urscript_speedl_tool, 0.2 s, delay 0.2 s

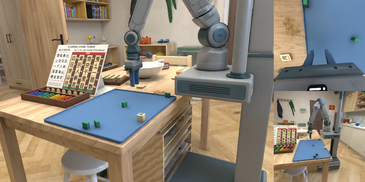R -23 257 1021, -1 100 1, -42 1 -91, 38. Base. Camera 334, -1 28 96, 100 5 0

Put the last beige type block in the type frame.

speedl(in_tool([0.228, 0.182, 0.001, 0.02, -0.01, 1.46]), a=5)
rq_move(167)
set_base([0.000, 0.000, 0.00])
